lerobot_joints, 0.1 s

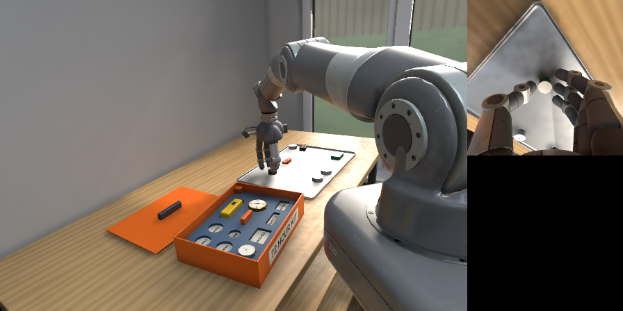R joints 91 79 -5 33 -18 81 -26, 31 -767 38, 0 0 -100, -1 -100 0, 33, tips 0 -29 176, 30 27 178, 0 27 178, -30 27 178. Torso joints 860. Base. Camera 315 243 484, -13 -93 -35, -98 18 -9
{"j1.pos": 90.8, "j2.pos": 78.9, "j3.pos": -4.7, "j4.pos": 32.7, "j5.pos": -18.3, "j6.pos": 81.2, "j7.pos": -26.0, "grip.pos": 22, "thumb_x.pos": 0.0, "thumb_y.pos": -29.1, "thumb_z.pos": 176.0, "index_x.pos": 30.3, "index_y.pos": 27.3, "index_z.pos": 178.1, "middle_x.pos": 0.0, "middle_y.pos": 27.0, "middle_z.pos": 178.3, "ring_x.pos": -30.3, "ring_y.pos": 27.1, "ring_z.pos": 177.9, "t1.pos": 860.4, "forward.pos": 0.0, "left.pos": 0.0, "turn_left.pos": 0.0}

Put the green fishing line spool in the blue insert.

{"j1.pos": 90.8, "j2.pos": 79.4, "j3.pos": -4.6, "j4.pos": 32.5, "j5.pos": -18.1, "j6.pos": 80.7, "j7.pos": -25.8, "grip.pos": 22, "thumb_x.pos": 0.0, "thumb_y.pos": -29.1, "thumb_z.pos": 175.4, "index_x.pos": 30.3, "index_y.pos": 27.7, "index_z.pos": 178.1, "middle_x.pos": 0.0, "middle_y.pos": 26.8, "middle_z.pos": 178.7, "ring_x.pos": -30.3, "ring_y.pos": 27.6, "ring_z.pos": 177.9, "t1.pos": 860.5, "forward.pos": 0.1, "left.pos": 0.0, "turn_left.pos": 0.0}
